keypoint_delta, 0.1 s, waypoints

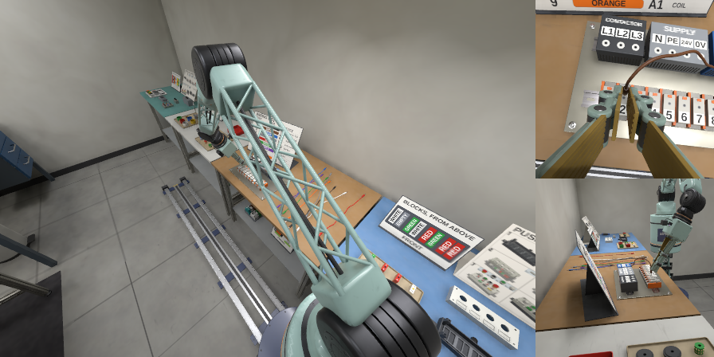R -174 754 935, 38 87 32, 65 -1 -76, 8. Base. Head -20 44. Camera 861, 0 70 72, 100 0 0

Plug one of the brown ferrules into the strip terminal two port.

R499504499503499496497499503 B500500500 E503499
